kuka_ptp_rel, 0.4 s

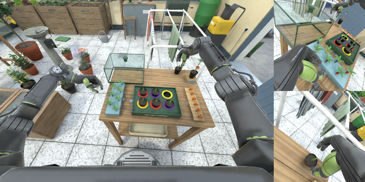R joints 74 27 -51 38 54 -59 4, 722 -325 100, 0 0 -100, 100 2 0, 59, tips 15 9 124, 24 84 125, 6 84 126, -10 40 66, -22 39 60. L joints 42 47 -34 71 114 -82 -5, 474 227 89, -55 -65 -53, -81 57 14, 10, tips 15 -29 124, 16 -64 125, 6 -43 75, -10 -40 66, -21 -39 60. Torso joints 427. Base. Head 0 52. Camera 100 0 549, 62 0 -78, 0 -100 0

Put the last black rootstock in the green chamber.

R: PTP_REL {A1 -1.59, A2 -0.10, A3 0.33, A4 -0.79, A5 -0.03, A6 1.88, A7 -0.72}
R: GRIP(63.8)
R: SET_thumb({thumb_x 0.0, thumb_y -1.7, thumb_z 0.0})
R: SET_index({index_x 0.0, index_y 2.3, index_z 0.0})
R: SET_middle({middle_x 0.0, middle_y 1.2, middle_z 0.0})
L: GRIP(10.2)
